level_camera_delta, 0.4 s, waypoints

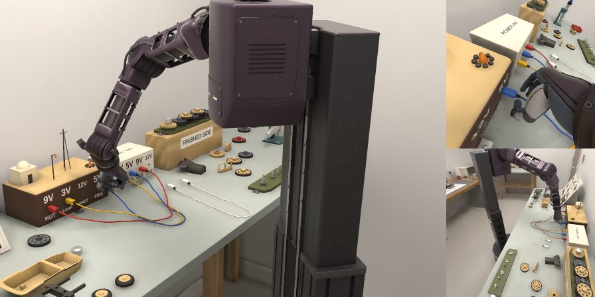R -331 619 1443, -38 91 13, 60 14 79, 11, tips 14 23 90, 14 56 92, 5 37 62, -8 34 54, -18 33 50. Base. Camera 664, 0 32 95, 100 -2 0

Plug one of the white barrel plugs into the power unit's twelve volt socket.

R540457511500500500499t500500500i501499500m500499498r500500501l501500499 B500500500
